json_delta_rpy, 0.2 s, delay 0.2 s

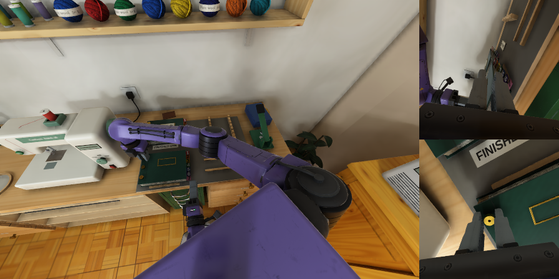R 563 62 825, -1 0 -100, -63 -77 0, 21. L 318 -82 827, 91 -41 0, -4 -9 -99, 13. Base. Head -31 54. Camera 113 -38 1425, 50 -31 -81, -52 -85 0

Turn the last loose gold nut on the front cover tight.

{"right": {"position": {"x": -0.4, "y": 0.1, "z": -0.2}, "rotation": {"roll": 0.0, "pitch": 0.0, "yaw": -16.4}, "grip": 0.12}}
